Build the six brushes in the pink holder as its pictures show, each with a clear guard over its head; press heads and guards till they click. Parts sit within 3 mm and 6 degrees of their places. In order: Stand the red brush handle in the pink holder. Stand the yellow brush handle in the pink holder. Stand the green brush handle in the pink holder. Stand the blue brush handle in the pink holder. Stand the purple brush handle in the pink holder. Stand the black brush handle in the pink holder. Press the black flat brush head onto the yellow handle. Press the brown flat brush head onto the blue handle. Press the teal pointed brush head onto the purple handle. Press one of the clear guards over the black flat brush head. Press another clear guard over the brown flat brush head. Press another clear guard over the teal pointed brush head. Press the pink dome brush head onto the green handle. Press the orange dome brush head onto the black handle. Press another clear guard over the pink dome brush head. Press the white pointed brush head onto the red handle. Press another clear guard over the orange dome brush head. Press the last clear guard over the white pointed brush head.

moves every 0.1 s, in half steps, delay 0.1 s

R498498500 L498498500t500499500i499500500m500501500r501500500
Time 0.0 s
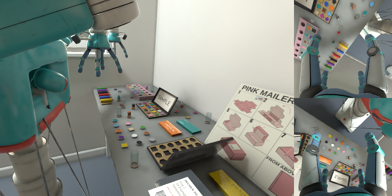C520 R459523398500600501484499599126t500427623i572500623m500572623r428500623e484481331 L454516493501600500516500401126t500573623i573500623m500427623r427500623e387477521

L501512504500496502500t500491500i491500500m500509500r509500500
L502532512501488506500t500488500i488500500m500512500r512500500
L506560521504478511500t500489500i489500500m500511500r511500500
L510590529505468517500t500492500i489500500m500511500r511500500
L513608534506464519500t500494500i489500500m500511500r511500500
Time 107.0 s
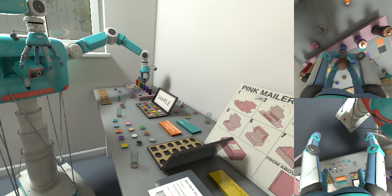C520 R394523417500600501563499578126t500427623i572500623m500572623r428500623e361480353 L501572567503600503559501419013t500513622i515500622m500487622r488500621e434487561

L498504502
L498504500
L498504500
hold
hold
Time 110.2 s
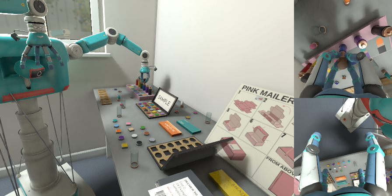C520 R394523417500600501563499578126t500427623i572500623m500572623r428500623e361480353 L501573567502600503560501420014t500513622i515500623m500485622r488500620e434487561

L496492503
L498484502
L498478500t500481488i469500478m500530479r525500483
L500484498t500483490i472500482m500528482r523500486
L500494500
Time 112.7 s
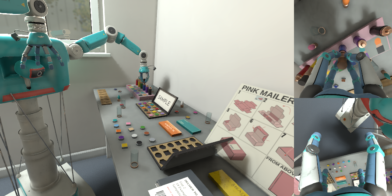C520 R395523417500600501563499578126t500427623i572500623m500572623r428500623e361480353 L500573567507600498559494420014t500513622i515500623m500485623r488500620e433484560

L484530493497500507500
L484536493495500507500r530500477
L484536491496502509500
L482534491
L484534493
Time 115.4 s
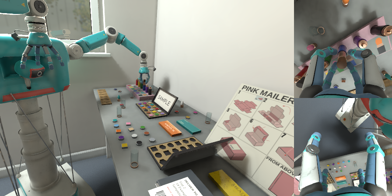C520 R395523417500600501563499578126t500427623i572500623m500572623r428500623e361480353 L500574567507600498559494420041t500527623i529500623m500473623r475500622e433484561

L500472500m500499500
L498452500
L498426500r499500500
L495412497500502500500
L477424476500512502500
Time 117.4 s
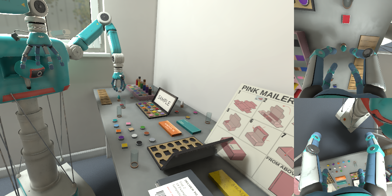C520 R395523417500600501563499578126t500427623i572500623m500572623r428500623e361480353 L454578518500600500470500405047t500530623i530500623m500470623r470500623e427464549

hold
hold
hold
L500512500t500496500i495500500m500505500r504500500
L500530500
L498544502i495500500m500505500r504500500
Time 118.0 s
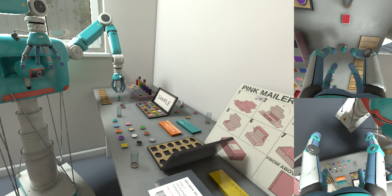C520 R395523417500600501563499578126t500427623i572500623m500572623r428500623e361480353 L454579518500600500470500405046t500530623i529500623m500470623r470500623e428466550

L499548504t500496500i495500500m500505500r504500500
L498548502i495500500m500505500r504500500
L500544502t500496500i495500500m500505500r504500500
L500534502t500496500i495500500m500505500r504500500
L498522500t500496500i495500500m500505500r504500500
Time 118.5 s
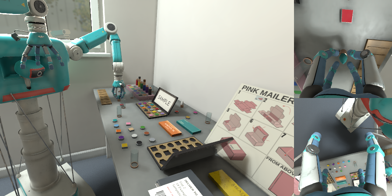C520 R395523417500600501563499578126t500427623i572500623m500572623r428500623e361480353 L454593518500600500470500405032t500523623i522500623m500478623r477500623e434480556

L498508500t500496500i494500500m500505500r504500500
L500500500t500496501i494500500m500505500r504500501
L500498500t500496501i494500500m500505500r505500501
Lt500496500i494500500m500505500r505500500
Lt500499499i498500499m500502499r502500499
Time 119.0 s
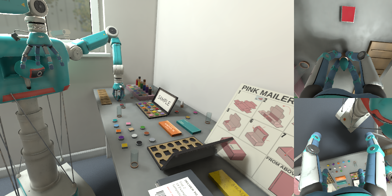C520 R395523417500600501563499578126t500427623i572500623m500572623r428500623e361480353 L454596518500600500470500405020t500518624i514500624m500484624r481500624e435485558

Lt500489494i484500490m500516491r517500491
Lt500479488i471500479m500528480r530500480
Lt500473482i464500469m500535471r537500470
L498494500t500474482i466500471m500533473
L498476500i467500472
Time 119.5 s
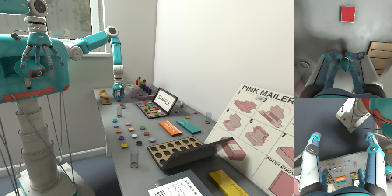C520 R395523417500600501563499578126t500427623i572500623m500572623r428500623e361480353 L454596518500600500470500405014t500516623i511500622m500488622r483500623e435485558

L500454502m500532474r536500471
L510432508500502500500
L524420520
L554428538500500500500
L580444556
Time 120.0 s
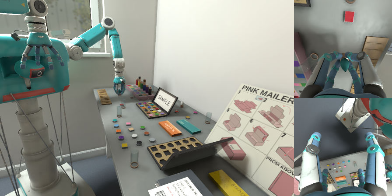C520 R395523417500600501563499578126t500427623i572500623m500572623r428500623e361480353 L457583520500600500469500405014t500515622i511500622m500488622r483500623e430469551

L592456564
L594460565
L594460565
L595462567
L594462565
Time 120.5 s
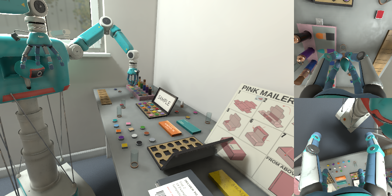C520 R395523417500600501563499578126t500427623i572500623m500572623r428500623e361480353 L481570536500600499469499405014t500515622i511500622m500488622r483500623e428471555

L594462563
L582472555
L564488545
L538506529502498500500
L515518513
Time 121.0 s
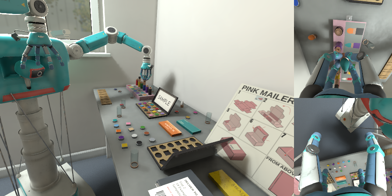C520 R395523417500600501563499578126t500427623i572500623m500572623r428500623e361480353 L504563552500600499469499405014t500515622i511500622m500488622r483500623e435487560

L503514504i467501473m499532475r537501471
L500504502
hold
hold
Li467501473m499532475r537501471
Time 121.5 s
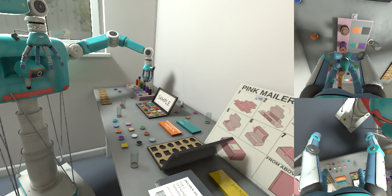C520 R395523417500600501563499578126t500427623i572500623m500572623r428500623e361480353 L506567553500600500470500405014t500515622i511500622m500488622r483500623e437491560

Li467501473m499532475r537501471
Li467501473m499532475r537501470
Li467501473m499532475r537501470
Li467501473m498532475r537501470
L502508502499500504500i467501473m498532475r537501470
L505520503500500508500i467502473m498532475r537501470
L503522504i467502473m498531475r537502470
L500518502501500504500i468502473m498531475r537502470
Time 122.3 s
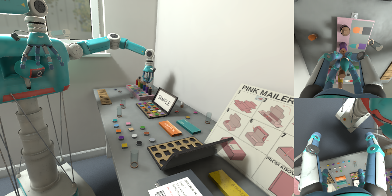C520 R395523417500600501563499578126t500427623i572500623m500572623r428500623e361480353 L507570553496600500469498405014t500515622i511500622m500488622r483500623e439496560

L498514500i468502473m498531475r537502470
L500512500i468502473m498531475r537502470
L500506500i468502473m498531475r537502470
L498502500i468502474m498531476r537502470
Li468502474m498531476r537502470
Li468502474m498531476r537502470
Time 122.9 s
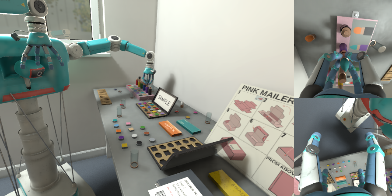C520 R395523417500600501563499578126t500427623i572500623m500572623r428500623e361480353 L507573553495600500470498405014t500515622i511500622m500488622r483500623e440499560

Li468502474m498531476r537502470
Li468502474m498531476r537502470
Li468502474m498531476r537502470
Lt499474482i468502474m498531476r537502470
L498504500t499474482i468502474m498531476r537502470
L496510499t499474482i468502474m498531476r537502470
L493516497498502502500i468502474m498531476r537502469
L491522498499502504500i468502474m498531476r537502470
L491530498i468502474m498531476r536502470
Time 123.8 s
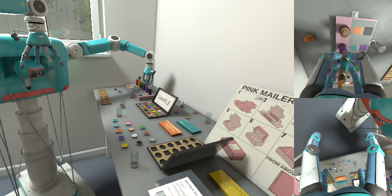C520 R394523417500600501563499578126t500427623i572500623m500572623r428500623e361480353 L506573553495600500469498405014t500515622i511500622m500488622r484500623e440499560

L489534496499500506500t499474482i468502475m498531477r536502471
L489538496t500475482i466500471m500533473r536500472
hold
hold
L496520499498500502500
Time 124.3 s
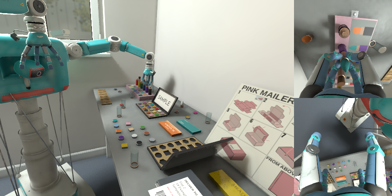C520 R394523417501600501563499578126t500427623i572500623m500572623r428500623e361480353 L506575553494600500469498405013t500515622i511500622m500489621r484500623e440500560

L500508502498500500500
L502496502498500500500
L502488502
L500486502500500498500t500475483i467500472m500532474
L500490500
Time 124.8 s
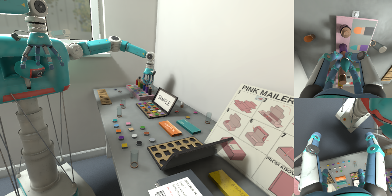C520 R395523417500600501563499578126t500427623i572500623m500572623r428500623e361480353 L507573553495600500469498405013t500516622i511500622m500489621r483500623e440500560

hold
hold
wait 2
L498500502t500486493i481500489m500518489r521500489
L498504502t500499500i499500500m500501500r501500500
L498504500t500501500i501500500m500499500r499500500
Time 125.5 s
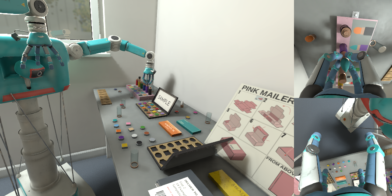C520 R395523417500600501563499578126t500427623i572500623m500572623r428500623e361480353 L507573553495600500469498405014t500516622i511500622m500488621r483500623e440499560

Lt500503499i502500499m500498499r498500499
Lt500503499i503500499m500497499r497500499
Lt500508500i512500500m500490500r493500499
Lt500514501i519500501m500482502r487500500
Lt500511501r489500500
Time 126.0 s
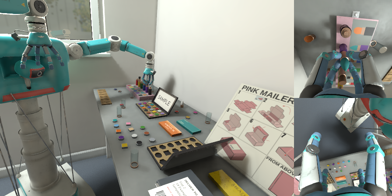C520 R395523417500600501563499578126t500427623i572500623m500572623r428500623e361480353 L507574553495600500469498405024t500521622i516500622m500483621r478500623e440499560

L500496502
L500492500t500502500
L498474500
L498452498
L491434496
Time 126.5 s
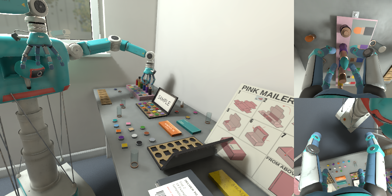C520 R395523417500600501563499578126t500427623i572500623m500572623r428500623e361480353 L507572553495600500469498405051t500532623i532500623m500468623r467500623e440498560

L478432490
L444458472500500498500
L410496454499500496500
L397526451499500496500
L403544454499500496500
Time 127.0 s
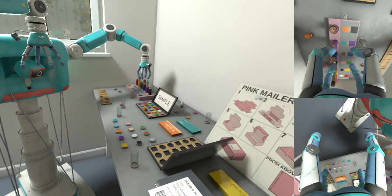C520 R395523417500600501563499578126t500427623i572500623m500572623r428500623e361480353 L496560548497600500469499405051t500532623i532500623m500468623r467500623e431477558

L421550462497500496500
L441546471
L464538483
L484528493500500500500
L496516499
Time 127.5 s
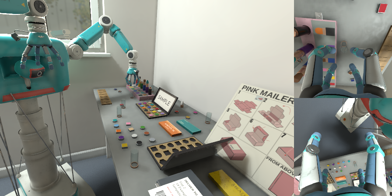C520 R395523417500600501563499578126t500427623i572500623m500572623r428500623e361480353 L477572538500600499470499405051t500532623i532500623m500468623r467500623e427468554

hold
L500498500
hold
hold
hold
L500518500t500495500i495500500m500505500r505500500
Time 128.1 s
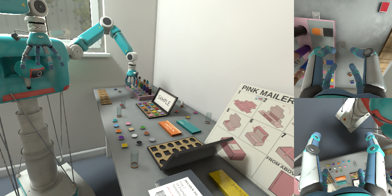C520 R395523417500600501563499578126t500427623i572500623m500572623r428500623e361480353 L477575538500600500470500405051t500532623i532500623m500468623r467500623e428469554

L500538500
L500550502t500495500i495500500m500505500r505500500
L500552502t500495500i495500500m500505500r505500500
L498542500t500495500i495500500m500505500r505500500
L498528500t500495500i495500500m500505500r505500500
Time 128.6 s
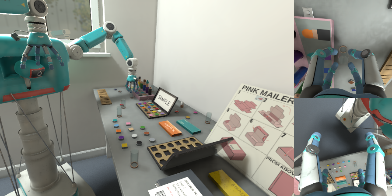C520 R395523417500600501563499578126t500427623i572500623m500572623r428500623e361480353 L477587538500600499470499405038t500525623i526500623m500474623r473500623e432477557

L498512500t500495500i495500500m500505500r505500500
L500502500t500495500i495500500m500505500r505500500
Lt500495500i495500500m500505500r505500500
Lt500495500i495500500m500505500r505500500
Lt500499500i495500500m500503500r505500500
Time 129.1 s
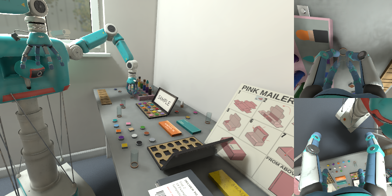C520 R395523417500600501563499578126t500427623i572500623m500572623r428500623e361480353 L477589538500600500470500405024t500518623i519500623m500480624r480500623e433481558

Li495500500m500500499r500500499
Lt500494497i493500497m500509496r508500496
Lt500483491i479500487m500524487r523500487
L498494500t500478488i473500482m500530482r529500482
L498476500m500528483r528500483
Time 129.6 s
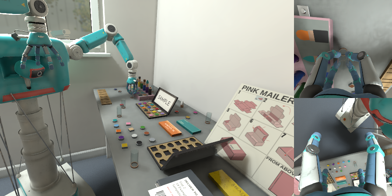C520 R395523417500600501563499578126t500427623i572500623m500572623r428500623e361480353 L477589538500600500470500405021t500516623i516500623m500482623r482500623e433481558

L498454502
L501432514500494500500t500481489
L504418532500484500500
L510424561500468500500
L515438589500454500500
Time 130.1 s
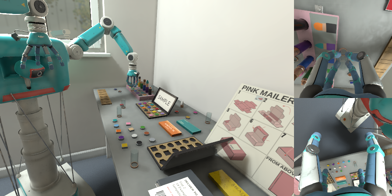C520 R395523417500600501563499578126t500427623i572500623m500572623r428500623e361480353 L478574543500600500478500403020t500516623i516500623m500482623r482500623e428470554

L520448604500446500500
L521452608500444500500
L519452608500444500500
L519452608500444500500
L519454606502446500500
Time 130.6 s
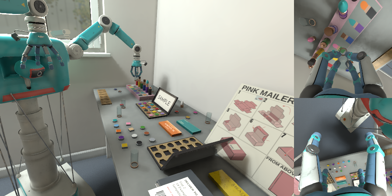C520 R395523417500600501563499578126t500427623i572500623m500572623r428500623e361480353 L483560571500600499528499404020t500516623i516500623m500482623r482500623e424467555

L520456602502448500500
L517466588502454500500
L512482573502462500500
L507502546500478500500
L504516520500490500500
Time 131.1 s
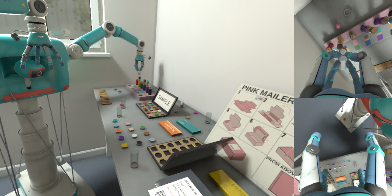C520 R395523417500600501563499578126t500427623i572500623m500572623r428500623e361480353 L488553595500600499565500424020t500516623i516500623m500482623r482500623e428475559

L501514506
hold
hold
L500498500
hold
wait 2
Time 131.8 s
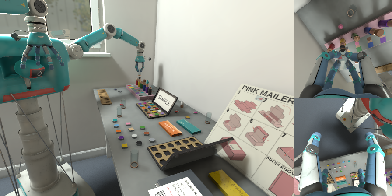C520 R395523417500600501563499578126t500427623i572500623m500572623r428500623e361480353 L488556596500600500567500426020t500516623i516500623m500482623r482500623e430479560

L501506504500500498500
L501514506499500496500
L501518504
L500516500m499527483r527500484
L500516500m499527483
L500514500m499527483
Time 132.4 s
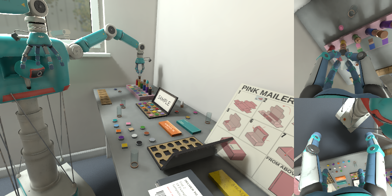C520 R395523417500600501563499578126t500427623i572500623m500572623r428500623e361480353 L489559597502600499567498426020t500516623i516500623m500482623r482500623e430480561

Lm499527484
L498500500m499527484
Lm498527484
Lm498527484
Lm498527484
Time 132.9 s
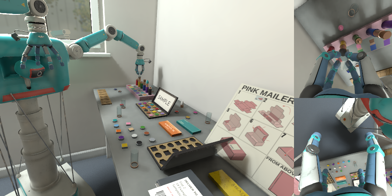C520 R395523417500600501563499578126t500427623i572500623m500572623r428500623e361480353 L489562597502600499567498426020t500516623i516500623m500482623r482500623e431481561

Lm498527484
Lm498527484
Lm498527484
L500500502i474500483m498527484
L500514500m498527484
L500530500m498527484
L498536500m498527484
L498536500m498527484
L495532497498500502500m498527484
